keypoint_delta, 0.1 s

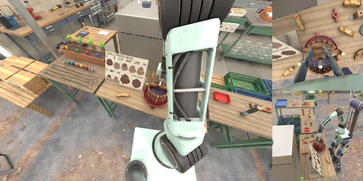R 200 565 480, 8 97 21, 94 0 -34, 40. Base. Camera 1540, 0 82 57, 100 0 0

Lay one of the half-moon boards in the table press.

R500505500509500497491500503 B500500500
